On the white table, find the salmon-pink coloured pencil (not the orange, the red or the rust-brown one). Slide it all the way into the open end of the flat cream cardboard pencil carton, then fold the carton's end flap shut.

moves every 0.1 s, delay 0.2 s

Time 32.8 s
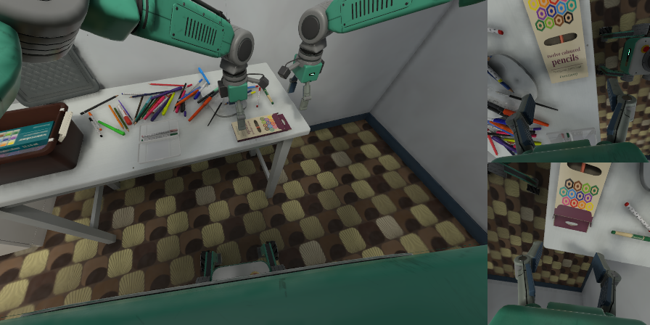C557 R549596381500600500472500596085e595503322 L495601365500600500529500404108e449510305

R504491501 L493487497e493499501
hold
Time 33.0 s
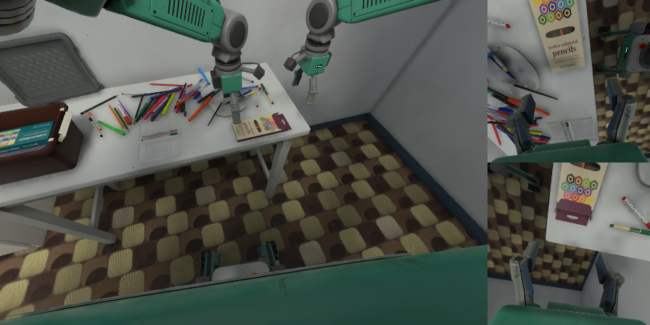C557 R551592382500600500472500596090e598502321 L492594364500600501529500404108e444503304

L499499499
hold
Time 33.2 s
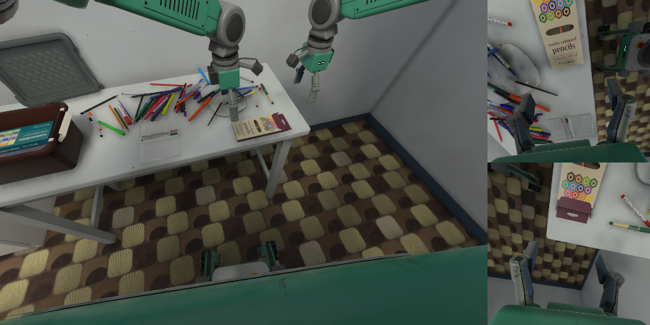C557 R552591382500600500471500596090e599501320 L491592364500600500529500404108e442500304

R499498498
hold
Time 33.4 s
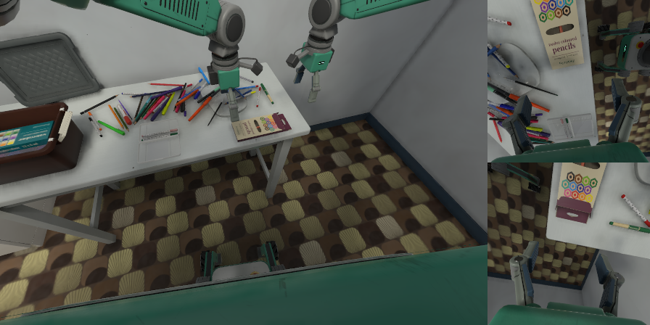C557 R552591382500600500472500596091e599501320 L491592364500600500529500404116e442501304

hold
hold
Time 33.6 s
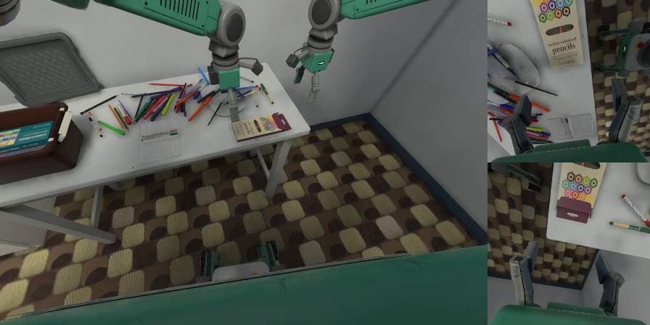C557 R552591382500600500472500596091e599501320 L491592364500600500529500404116e442501304

hold
hold
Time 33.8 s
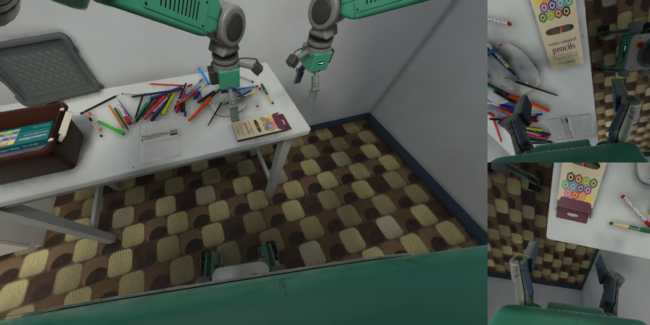C557 R552591382500600500472500596091e599501320 L491592364500600500529500404116e442501304

hold
hold
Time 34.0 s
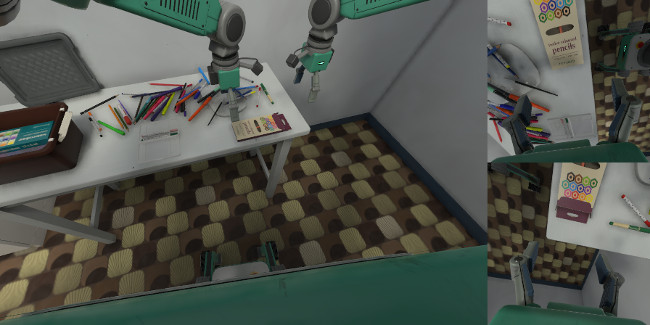C557 R552591382500600500472500596091e599501320 L491592364500600500529500404116e442501304

hold
hold
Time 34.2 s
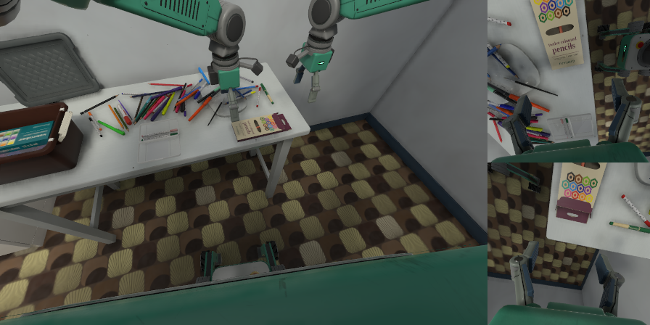C557 R552591382500600500472500596091e599501320 L491592364500600500529500404116e442501304

done
